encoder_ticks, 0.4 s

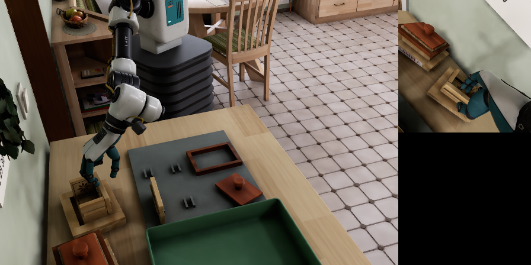R joints 47 35 61 -12 -101 75, 479 -628 955, 1 -1 -100, -21 -98 1, 33, tips 15 25 123, 23 73 125, 5 72 125, -10 40 66, -21 39 59. Torso joints 327. Base. Camera 1314 -1026 1679, -62 55 -56, 69 72 -5
2579,2452,2746,1909,893,2900,33,15,25,123,23,73,125,5,72,125,-10,40,66,-21,39,59,327,0,0,2048

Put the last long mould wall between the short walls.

2704,2322,2610,1770,934,3068,34,15,22,124,23,71,125,6,72,126,-10,40,66,-21,39,60,327,0,0,2048
